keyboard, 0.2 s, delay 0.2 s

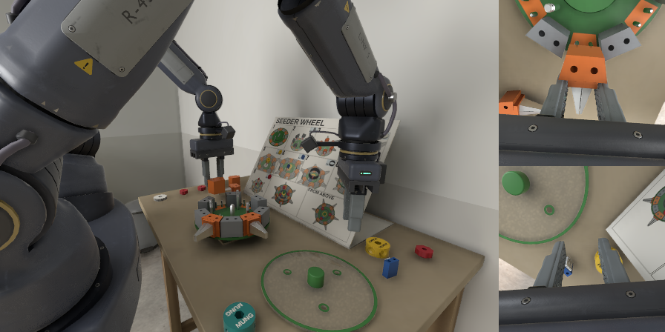R 194 209 410, 0 100 -1, 19 1 98, 36. L -104 198 634, 0 100 0, -84 0 -54, 29. Base. Camera 300, 0 24 97, 100 2 0

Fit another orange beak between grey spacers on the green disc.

R> d22 f4 s2 e16 L> x28
